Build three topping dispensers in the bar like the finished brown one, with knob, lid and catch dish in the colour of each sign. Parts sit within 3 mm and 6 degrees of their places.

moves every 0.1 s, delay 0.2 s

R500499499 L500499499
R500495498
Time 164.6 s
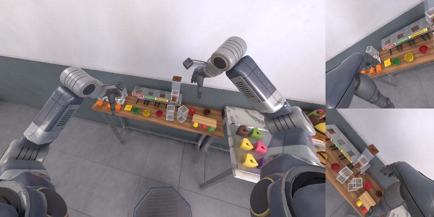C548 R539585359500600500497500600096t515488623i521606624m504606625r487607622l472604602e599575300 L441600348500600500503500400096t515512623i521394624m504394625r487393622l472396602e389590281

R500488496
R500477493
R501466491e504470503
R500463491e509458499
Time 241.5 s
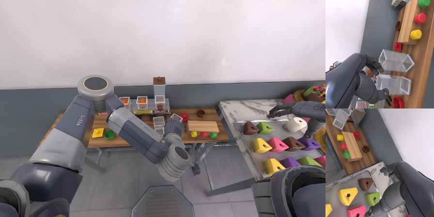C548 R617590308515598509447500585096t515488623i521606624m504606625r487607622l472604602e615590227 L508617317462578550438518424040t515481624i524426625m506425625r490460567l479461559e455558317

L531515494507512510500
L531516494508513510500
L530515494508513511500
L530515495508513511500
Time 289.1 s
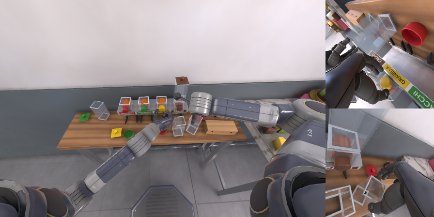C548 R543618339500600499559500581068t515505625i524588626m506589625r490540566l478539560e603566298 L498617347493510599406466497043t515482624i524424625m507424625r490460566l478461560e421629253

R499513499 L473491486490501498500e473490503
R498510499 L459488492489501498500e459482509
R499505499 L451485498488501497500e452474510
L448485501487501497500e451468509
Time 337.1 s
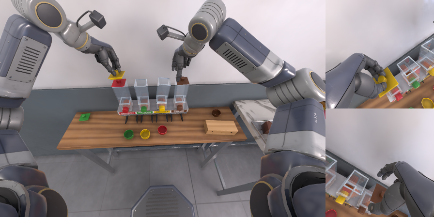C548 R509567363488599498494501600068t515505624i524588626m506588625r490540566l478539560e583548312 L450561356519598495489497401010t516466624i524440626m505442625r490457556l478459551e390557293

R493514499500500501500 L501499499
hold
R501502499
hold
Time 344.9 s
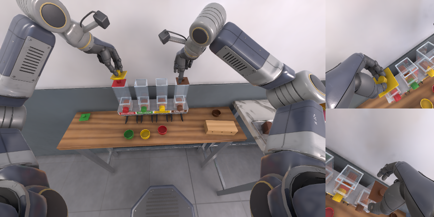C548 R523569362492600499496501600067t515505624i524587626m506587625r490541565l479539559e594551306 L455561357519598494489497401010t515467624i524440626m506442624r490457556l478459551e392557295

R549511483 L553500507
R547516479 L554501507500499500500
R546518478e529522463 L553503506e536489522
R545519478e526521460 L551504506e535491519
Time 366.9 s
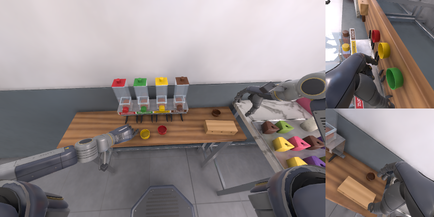C548 R589593335492600498496501600067t515505624i524587626m506587625r490541566l478539559e620583249 L449641331485570570402500479062t515506624i515402625m506457574r490460566l478461560e371572252

Lt499500500i500501500
Lt500495500i500504500
Lt500486499i500512499m500500498r500499498l501499498
Lt501480499i501518499m500500497r500500497l501499497
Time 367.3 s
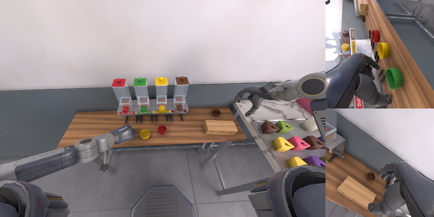C548 R589593335492600498496501600067t515505624i524587626m506587625r490541566l478539559e620583249 L449641331485570570402500479046t515496625i515413626m506457574r490460566l478461560e371572252

L499500499t500502500i500497500m500500501r500500501l501500500
L499501499t500509500i500490500m500500502r500500502
L500502499l500500502
L500504499
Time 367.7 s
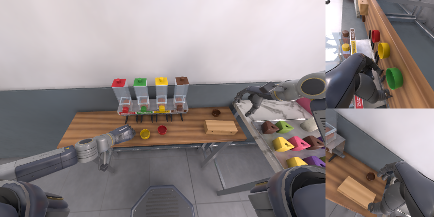C548 R589593335492600498496501600067t515505624i524587626m506587625r490541566l478539559e620583249 L449641331485570570402500479037t515489625i515417626m506457574r490460566l479461559e371572252

L500505499
L500506499
L500506499
L499506499
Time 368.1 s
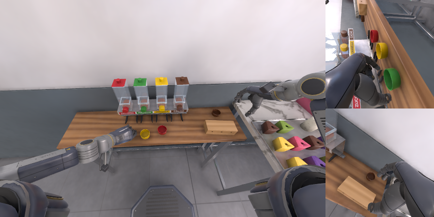C548 R589593335492600498496501600067t515505624i524587626m506587625r490541566l478539559e620583249 L449643331485570570402500479043t515493625i515413625m506457574r490460566l479461560e372574252

L499506499
L500506499
L500505499
L500504499
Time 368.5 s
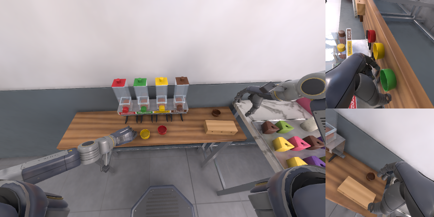C548 R589593335492600498496501600067t515505624i524587626m506587625r490541566l478539559e620583249 L449646331485570570402500479043t515493625i515413625m506457574r490460566l479461560e372577251

L500502499
hold
hold
L500500499t500495500i500506500
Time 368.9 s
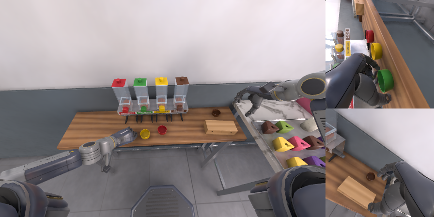C548 R589593335492600498496501600067t515505624i524587626m506587625r490541566l478539559e620583249 L449647331485570570402500479043t515493625i515413625m506457574r490460566l479461560e373578250

L500501499
Li500506500
L499501500t500496500i500505500
L499501500i500505500
L500501499t500497500i500501500
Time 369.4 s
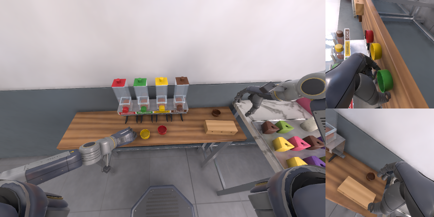C548 R589593335492600498496501600067t515505624i524587626m506587625r490541566l478539559e620583249 L449648331485570570402500479035t515488625i515420625m506457574r490460566l479461560e373579250

L500501499t500495500i500506500m500500499r500500499l500500499
L499501499t501487498i501513498m500500497r500500497l500500497
Lt502480497i502520497
L500498499m500500497r500500497l501500497
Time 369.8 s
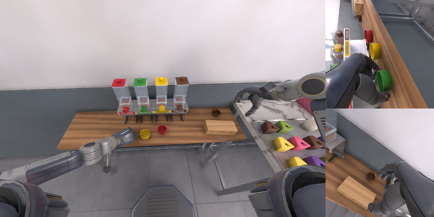C548 R589593335492600498496501600067t515505624i524587626m506587625r490541566l478539559e620583249 L449648331485570570402500479032t515487624i515422625m506457573r490460565l479461559e373579250

L501489500t502479497i502522496m500500497r500500497
L504479501500502500500m500500497r500500497l501499498
L516475506500504500500m500500497r500500497l500499498
L529475513500506500500
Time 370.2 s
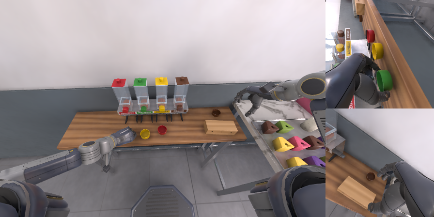C548 R589593335492600498496501600067t515505624i524587626m506587625r490541566l478539559e620583249 L449644331486570570402500480031t515486624i515423625m506457569r490460561l479460555e372575253

L540482518500508500500t501478496m500500497r500499497l500500498
L543490521501508500500
L538499520501507500500m500500497l500499498
L527508517500506500500r499499498
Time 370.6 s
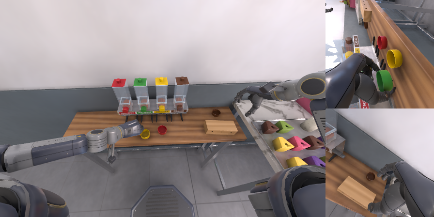C548 R589593335492600498496501600067t515505624i524587626m506587625r490541566l478539559e620583249 L465636339493570571400500490031t515486624i514423625m506457566r490459558l479460553e377568274

L514514512
L504516508501502499500m500499499r500499499l500499499
L500510503
L498503500500500500500
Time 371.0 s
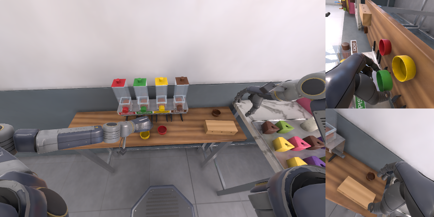C548 R589593335492600498496501600067t515505624i524587626m506587625r490541566l478539559e620583249 L473642345497570572400500496031t515486624i514423625m506456564r490458556l478458551e383572283

hold
hold
L500505501
L500511503500500501500
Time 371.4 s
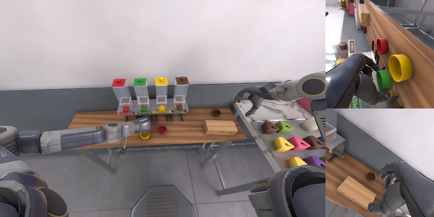C548 R589593335492600498496501600067t515505624i524587626m506587625r490541566l478539559e620583249 L473643345497570572400500496032t515486624i514423625m506456563r490458556l478458551e383573283

L500512505
L499510507
L499506508
L499502509
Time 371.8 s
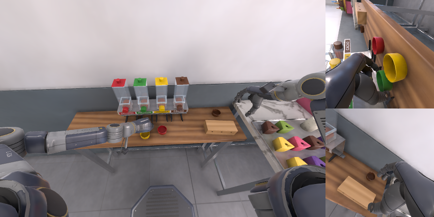C548 R589593335492600498496501600067t515505624i524587626m506587625r490541566l478539559e620583249 L473647348497570572400499496032t515486624i514423625m506456563r490458556l478458551e384576284

L499500508
L499500506t500484498i502516497
L499501503t500495500i501505500
L499501501500500499500t500501500i500499500
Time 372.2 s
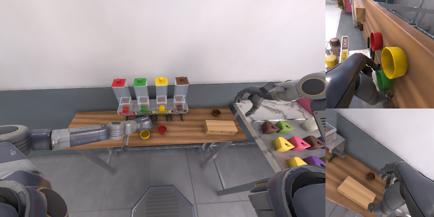C548 R589593335492600498496501600067t515505624i524587626m506587625r490541566l478539559e620583249 L473648352497570572400499496032t515486624i514423625m506456563r490458556l478458551e386576286

L498500500t500502500i500498500
Lt501503500i500497500
L499499499499500500500t501504500i500496500
L499499497496500500500t500508500i500491500m500501505r500500503l501502502
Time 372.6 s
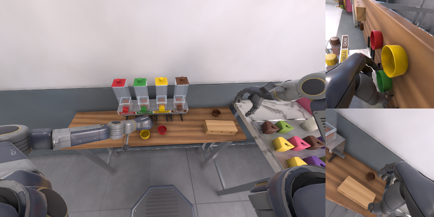C548 R589593335492600498496501600067t515505624i524587626m506587625r490541566l478539559e620583249 L473648352497570572400500496035t515488624i514420625m506456563r490458556l478458551e386576286

L501498492490500499500t500504500m500501507r500501504l500501503
L502497488484500499500t500499500i501498500m500501507r500502507l500502505
L503497486483500499500i501503500m500500506
L504497487484500499500t500496500m500500504r500501505l501501505
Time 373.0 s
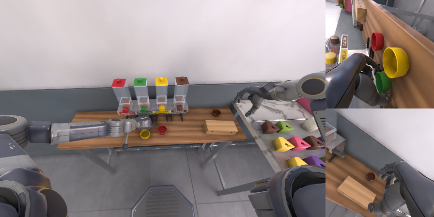C548 R589593335492600498496501600067t515505624i524587626m506587625r490541566l478539559e620583249 L473648349498579561400500496044t515494625i515413625m506457570r490459561l478460554e389563292

L505498488488500499500t500496500i500505500
L505498491492500500500t500496500
L505499493496500500500t500498500
L505499496t500497500i500505500
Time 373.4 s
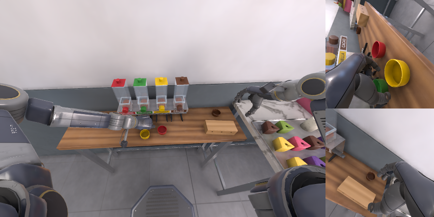C548 R589593335492600498496501600067t515505624i524587626m506587625r490541566l478539559e620583249 L475648343498589545400500496036t515489625i515418626m506457574r490460566l479461559e397548300

L505500498t500497500i500505500
L505500499t500496500i500505500
L505500500t500496500i500505500
L504500501t500496500i500505500
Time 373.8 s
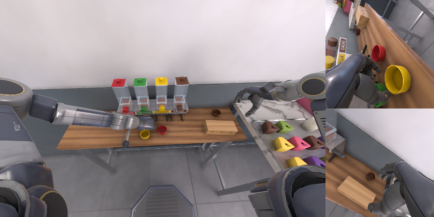C548 R589593335492600498496501600067t515505624i524587626m506587625r490541566l478539559e620583249 L478648343498590544400500496030t515485625i515424626m506457574r490460566l479461559e399548301

L503499502t500496500i500505500
L502500503502500500500t500496500
L501501506508500500500t500495500
L500501509514500500500i500505499
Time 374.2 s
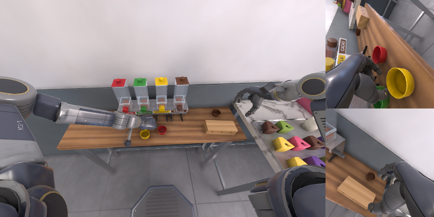C548 R589593335492600498496501600067t515505624i524587626m506587625r490541566l478539559e620583249 L479648344498589545400500496022t515480625i515429626m506457574r490460566l479461559e400549302

L499501511516500501500t500491498i501510498m500500498r500499498l500500498
L498501513516500501500t500499500i500499500m500500501r500500501l500500501
L498501512515500501500l500500501
L499501510513500500500
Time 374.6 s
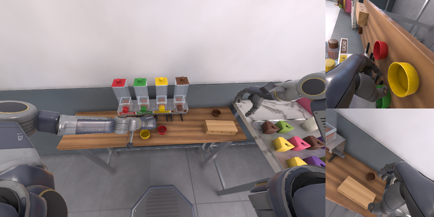C548 R589593335492600498496501600067t515505624i524587626m506587625r490541566l478539559e620583249 L480648350498577563400500496012t516474624i516435624m506457573r490460565l479461558e392568295

L499500507509500500500
L499500505505500500500
hold
Lt498501500
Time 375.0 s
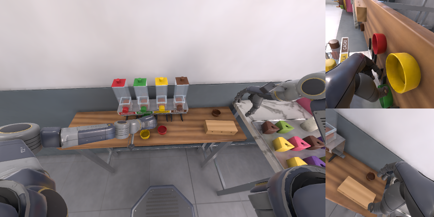C548 R589593335492600498496501600067t515505624i524587626m506587625r490541566l478539559e620583249 L479648354497568573400500496018t517476625i515430625m506457575r491460566l479461560e389580289

Lt497501500
hold
Lt496501500
Rt500499500i499503500m499495499
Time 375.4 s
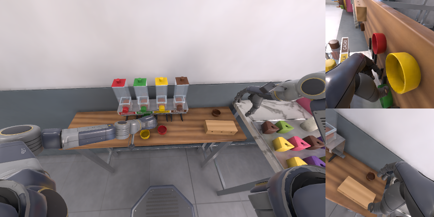C548 R589593335492600498496501600067t515505624i524587626m506587625r490541566l478539559e620583249 L479648354497568574400500496018t517476624i515430625m506457575r491460566l479461560e389580289

Rt499493500i496509500m499479491 Lt495501500
Rt500487500i494514500m499464473
Rt500485498i493514498m500465460
Ri496508498m499481464 Lt495502500
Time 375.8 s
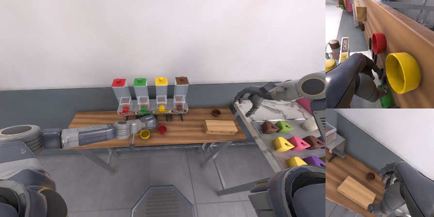C548 R589593335492600498496501600068t515498625i520598626m506564613r490541566l478539559e620583249 L479648354497568574400500496018t516476624i515430625m506457575r491460566l479461560e389580289

hold
Ri498502499m501498491 Lt495502500
Rt500499500m501499495 Lt495502500
hold
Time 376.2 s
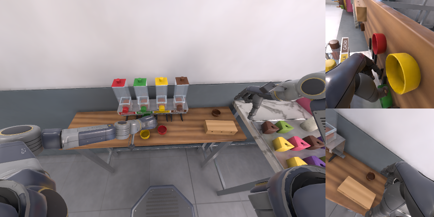C548 R589593335492600498496501600071t515488623i516605624m506545577r490541566l478539559e620583249 L479648354497568574400500496018t516476624i515430625m506457575r491460566l479461560e389580289

Ri500501500 Lt495502500
hold
hold
Lt495502500
Le500507496
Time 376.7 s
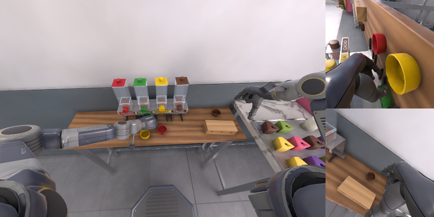C548 R589593335492600498496501600072t515488623i515605624m506544574r490541566l478539559e620583249 L479648354497568574400500496018t515476624i515430625m506457575r491460566l479461560e389581289

Le499515490
Le499518488
Le500517489
Le501517489
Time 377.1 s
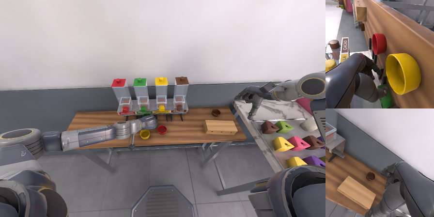C548 R589593335492600498496501600071t515488623i515605624m506544574r490541566l478539559e620584249 L480648354497568574400500496018t515477624i515430625m506457575r491460566l479461560e389586285

Le502518488
Le504520487
Le505521486
Lt495503500e507522485
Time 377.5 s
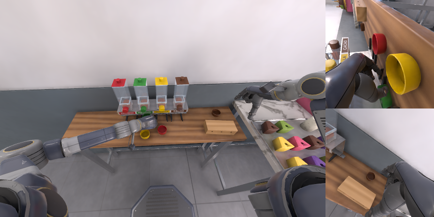C548 R589593335492600498496501600071t515488623i515605624m506544574r490541566l478539559e620583249 L479648354497568574400500496018t515476624i515430625m506457575r491460566l479461560e390595278

Le509523484
Le512524483
Le515525482
Le518526481
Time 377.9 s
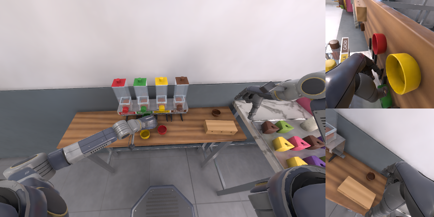C548 R589593335492600498496501600071t515488623i515605624m506544574r490541566l478539559e620583249 L479648354497568573400500496018t515476624i515430625m506457575r491460566l479461560e394606270

Le522527481
Le526526481
Lt496503500e529525481
Le532523482
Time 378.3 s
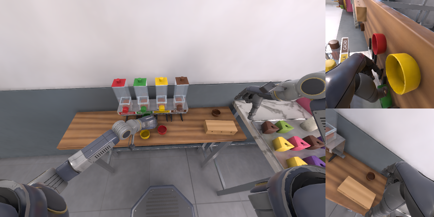C548 R589593335492600498496501600071t515488623i515605624m506544574r490541566l478539559e620583249 L479648354497568573400500496018t515476624i515430625m506457575r491460566l479461560e403618261

Le535521484
R497501499500499499500t500512501i500493501 L499497499e532517485
R490504499501496498500t500517501i500488501 L499491490e521511485
R481507499504493496500t500516501i500488501 L499483481500499500500t497503501e515507481
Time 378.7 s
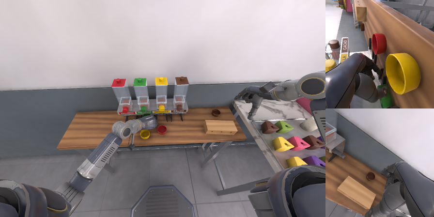C548 R589593335492600498496501600071t515488623i515604624m506544574r490541566l478539559e620583249 L479648354497568573400500496018t515477624i515430625m506457575r491460566l479461560e418628252

R471511499506489494500t500507500i500493499 L495477473498496498500t502499500
R464514498507487493500t500505501i500501500e495512503 L486473470495492496500t504498500
R460517498508485492500t500510500i500495500m500500498r500500498l501500499e494513504 L471473473493489496500
R459517499508485492500t500501500i500499500m500499500r500499500l501500500e494513506 L460475476492487496500t502498500
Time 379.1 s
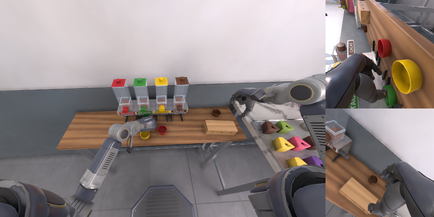C548 R579597335499600504483496598046t515505624i515590626m506544574r490541566l478539559e618588250 L477641345495569572400502492021t512479624i515430625m506457575r491460566l479461560e426631241

R460517500508485492500t500505500i500493500m500500499r500500499l500500499e493513508 L456476478492486495500
R460517499508485492500t500495500i500499500m500500501r500500501l500500501e493512509 L456476478492487495500t500499500
R461517498508485493500 L456475477492487495500
R462517498508485493500 L457475476492486495500
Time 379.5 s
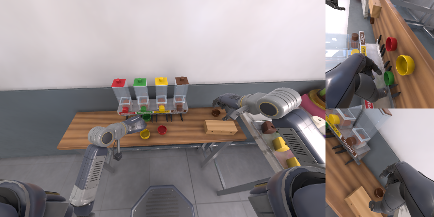C548 R563605336509598516460489591039t515511625i515586626m506544573r490540565l479539559e616593253 L460630335487577562404506472018t515477624i515430625m506457575r491460566l479461560e426631236

R462517498508485492500 L456475477492486495500
R461517499507485492500 L455475478492487495500
R460517499507486492500e492507519 L455475479492487495500
R461517499508486492500 L456476479492487495500
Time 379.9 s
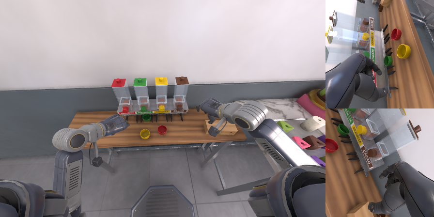C548 R546613336515594530439485578043t515506625i515587626m506544574r490540566l479539560e612598259 L441619325482585550412509452018t515477624i515430625m506457575r491460566l479461560e417628235

R462517498508485493500 L456475479492487495500
R463518498508485493500 L456475479492486495500
R464519498508485493500 L456475479492486495500
R464519499507485492500 L456475479492487495500
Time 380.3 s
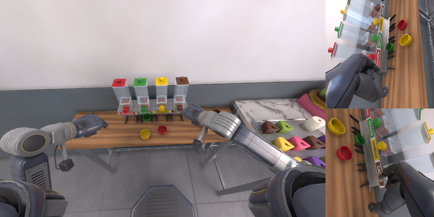C548 R529620337518588544422485560043t515506625i515587626m506544574r490540566l479539560e607602267 L422609316480591535424508435018t515477624i515430625m506457575r491460566l479461560e403620235

R464518499507485492500 L456475479492487495500
R463518499508485493500 L457477479492487496500e472471488
R463517499508485493500 L460478480493488496500e476471487
R465517498507486493500 L465480483494489496500e481475491
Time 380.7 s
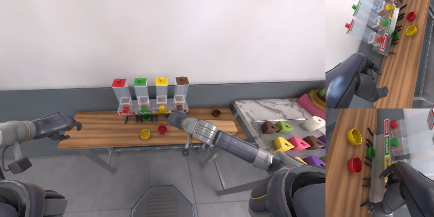C548 R513628337517580558409491540044t515506625i515587626m506544574r490540566l479539560e600605276 L402598307482596520440505420018t515477624i515430625m506457575r491460566l479461560e390609231

R472519498507486493500 L475485488495491497500
R482519499506488494500 L485491492496494499500
R493517499504493497500 L494496496
R499513499502497499500 L500498498
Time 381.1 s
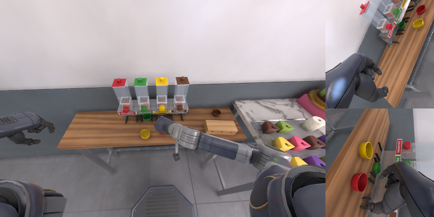C548 R499636338512572569402498519044t515506625i515587626m506544574r490540566l479539560e594606284 L389591300485598509452501412018t515477624i515430625m506457575r491460566l479461560e385600229

R501507499
R501502499500499500500
hold
hold
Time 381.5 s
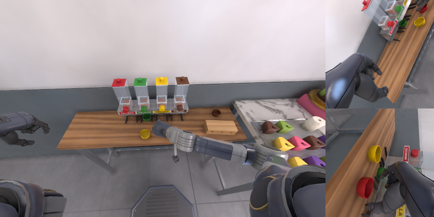C548 R498641338510569571401500514044t515506625i515587626m506544574r490540566l479539560e594606283 L388590299484598508454500411018t515477624i515430625m506457575r491460566l479461560e384600228

hold
hold
R502499500 L502500499
R503499500
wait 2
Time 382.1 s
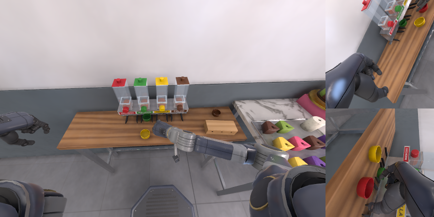C548 R498641338510569571401500513044t515506625i515587626m506544574r490540566l479539560e595606283 L388591300484598508453500412018t515477624i515430625m506457575r491460566l479461560e384600228

hold
R500504499
R501510498
R501512498
